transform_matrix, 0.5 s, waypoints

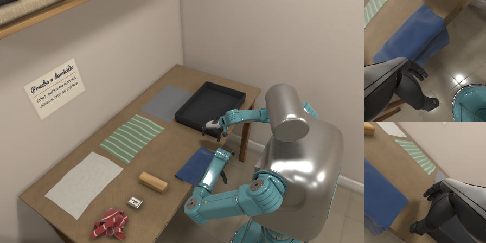R 495 -148 891, 7 0 -100, 100 0 7, 76, tips 15 1 124, 21 92 126, 4 92 126. L 349 25 787, -42 0 -91, -91 0 42, 60, tips 15 -9 124, 21 -84 125, 4 -85 125. Base. Camera -8 806 2006, 43 -59 -68, -84 -55 -6
right matrix: -0.001 0.998 0.066 0.495 1.000 0.001 -0.003 -0.148 -0.003 0.066 -0.998 0.891; gripper: 0.076; thumb: 0.015 0.001 0.124; index: 0.021 0.092 0.126; middle: 0.004 0.092 0.126
left matrix: 0.000 -0.906 -0.424 0.349 -1.000 0.000 0.000 0.025 0.001 0.424 -0.906 0.787; gripper: 0.060; thumb: 0.015 -0.009 0.124; index: 0.021 -0.084 0.125; middle: 0.004 -0.085 0.125
base: 0.000 0.000 0.000

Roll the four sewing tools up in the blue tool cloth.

right matrix: -0.001 0.997 0.075 0.495 1.000 0.000 0.002 -0.148 0.002 0.075 -0.997 0.891; gripper: 0.075
left matrix: -0.001 -0.947 -0.321 0.355 -1.000 0.001 0.001 0.051 0.000 0.321 -0.947 0.836; index: 0.021 -0.085 0.125
base: 0.001 0.000 0.000
